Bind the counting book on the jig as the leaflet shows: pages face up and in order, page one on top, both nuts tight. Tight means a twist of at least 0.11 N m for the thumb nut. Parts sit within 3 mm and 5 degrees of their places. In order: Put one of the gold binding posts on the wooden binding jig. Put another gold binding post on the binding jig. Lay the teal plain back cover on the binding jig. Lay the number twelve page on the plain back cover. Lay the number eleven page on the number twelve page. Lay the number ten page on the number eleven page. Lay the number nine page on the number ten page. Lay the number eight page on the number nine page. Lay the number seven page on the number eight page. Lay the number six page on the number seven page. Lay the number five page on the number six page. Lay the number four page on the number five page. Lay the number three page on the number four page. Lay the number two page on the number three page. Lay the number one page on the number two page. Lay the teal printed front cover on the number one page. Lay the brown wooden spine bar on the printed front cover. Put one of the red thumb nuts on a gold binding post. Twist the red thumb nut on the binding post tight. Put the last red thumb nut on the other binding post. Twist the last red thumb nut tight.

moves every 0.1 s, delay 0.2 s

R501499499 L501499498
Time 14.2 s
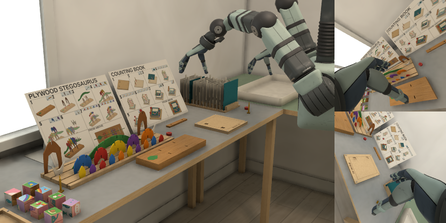C517 R612612770500600500404500529081t513490603i518589604m503590605r489590602e623529716 L528593693500600500596500471081t513510603i518411604m503411605r489410602e582540625

hold
Ri501500500r500491501
Rm501500500r500464495
Ri502500500m502500500r502447472
Rr502458456 L501500499
Rr502482465
Rr501497483
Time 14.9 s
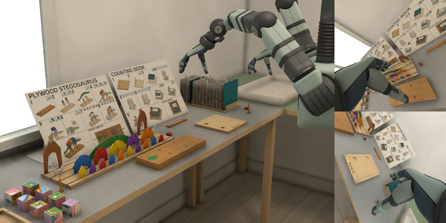C517 R612612770500600500404500529081t513490603i519589604m504590605r489564601e623529716 L528593693500600500596499471081t513510603i518411604m503411605r489410602e582540625

Rr500499494
Ri500499501r500500495
R500504503500501500500t500503501i500494501m500496500 L500501491500502499500
R499513510500503500500t500507501i500490501m500493500 L499503479500505498500
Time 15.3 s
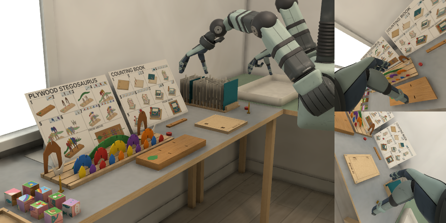C517 R612612770500600500404500529081t513489603i520589604m505590605r492533559e623529716 L528593693500600500596499471081t513510603i518411604m503411605r489410602e582541626

R497522518500506500500t500510501i500490500m500490500 L497505465500508498500
R496530525500508500500t500511500i500493499m500490500 L497507455499511498500
R496534528500509500500t500511500i500494499m500489500 L498508451499511498500
R497535529500509500500t500510500i500492500m500489500 L500509449499511498500
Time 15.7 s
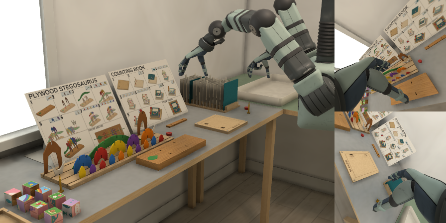C517 R611617775500600500406500533071t513496605i520578606m505583605r491533555e622531722 L527595685502600499593497464081t513510603i518411604m503411605r489410602e577538615

R498536529501509501500t500511500i500490500m500489500 L501511449499511499500
R497537529501509501500t500511500i500489500m500489500 L502511449500511500500
R497536527501509500500t500511500i500489500m500489500 L503512451501511501500e495511444
R497536525501509500500t500510500i500495500m500495500 L503513451502510502500e497515444
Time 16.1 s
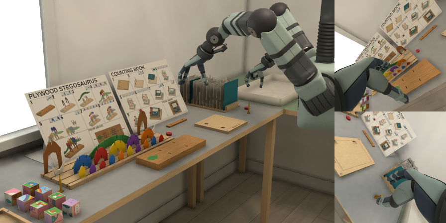C517 R609633789500600499411500546047t513509605i520568606m505569605r492533555e620541736 L526599663504600497586495449081t513510603i518411604m503411605r489410602e572536590

R497531521501508500500t500503500i500495500m500495500 L503512457502508502500e501516451
R499523515501506500500t500503500i500496500m500496500 L503509468502506502500
R500514509500504500500t500504499i500496499m500497499 L502506480501504502500
Rt501516496i499492498m500492497r500501498
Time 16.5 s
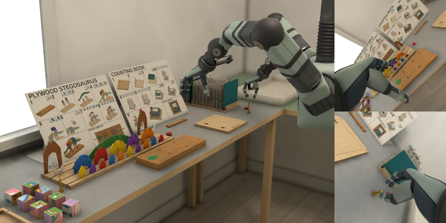C517 R608649800500600500418500557026t513521605i520559606m505559605r492533555e620553746 L527605643501600499577499437081t513510603i518411604m503411605r489410602e572541566

Rt500501500i500499500m500499500r500501500
Rt500506498i500497499m500497499r500500499 L501499499
Rt499494502i501504501m500503502r500500501
Rt500495501m500502501
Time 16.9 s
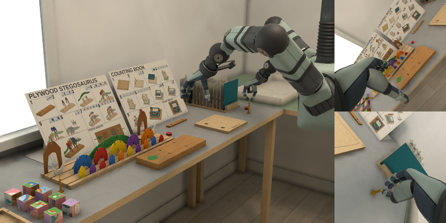C517 R607653803500600499420500560010t513529603i519552604m505553604r491534554e620556748 L527606639499600500575501434081t513510603i518411604m503411605r489410602e572544560

Rr500500501
R501498498i500501500m500501500 L501499498
hold
R501498498 L501499498
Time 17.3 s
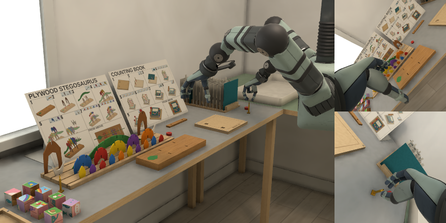C517 R607653802500600500420500560019t513524604i520556605m505555605r491534555e620556748 L527606639500600500575500434081t513510603i518411604m503411605r489410602e573544560

hold
hold
R500502501501504500500
R500506502501508500500
R500511501500511500500
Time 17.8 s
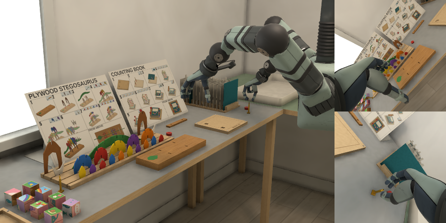C517 R608652802500600500420500560020t513523604i520556605m505556605r491534555e620555747 L527606638500600500575500434081t513510603i518411604m503411605r489410602e573544560

R501516500500514500500
R501519500500515500500
R501518499500514500500
R501514499501511500500
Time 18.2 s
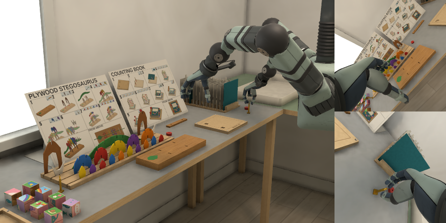C517 R607658803500600500432500574020t513523604i520556605m505556605r491534555e617557747 L527606638500600500575500434081t513510603i518411604m503411605r489410602e573544560

R501510499501508500500
hold
R501501498500501500500
hold
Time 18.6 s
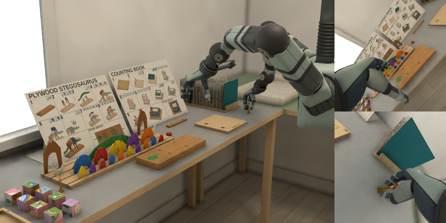C517 R607664803500600501444499583020t513523604i520556605m505556605r491534555e613560747 L527606638500600500575500434081t513510603i518411604m503411605r489410602e573544560

hold
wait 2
R500499500
hold
hold
